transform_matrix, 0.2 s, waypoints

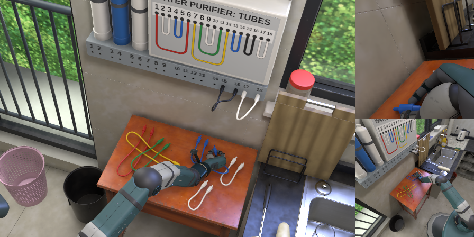R 812 -210 11, 82 34 -47, 37 -93 -2, 4, tips 16 33 124, 16 59 125, 7 44 71. Base. Camera -333 -455 1649, 59 22 -78, 40 -91 4
matrix: 0.443 0.373 0.815 0.812 0.162 -0.928 0.336 -0.210 0.882 -0.017 -0.472 0.011; gripper: 0.004; thumb: 0.016 0.033 0.124; index: 0.016 0.059 0.125; middle: 0.007 0.044 0.071
base: 0.000 0.000 0.000

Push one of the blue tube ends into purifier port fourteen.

matrix: 0.406 0.357 0.841 0.811 0.134 -0.934 0.331 -0.212 0.904 -0.022 -0.427 0.008; gripper: 0.009; thumb: 0.015 0.029 0.124; index: 0.015 0.064 0.125; middle: 0.007 0.043 0.073
